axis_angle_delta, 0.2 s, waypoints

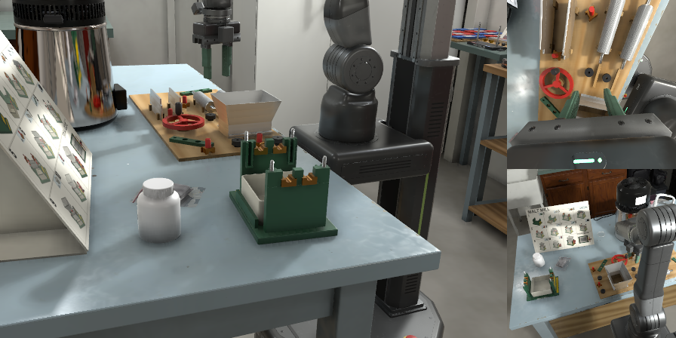R 388 -85 962, 0 1 -100, -94 -34 0, 46. Base. Camera 823 1241 1256, -35 -86 -36, -93 37 3

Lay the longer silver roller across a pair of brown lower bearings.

position: -0.4 -5.5 -0.4; rotation: -0.05 -0.04 -1.00 7.0
base: 0.0 -0.1 0.0
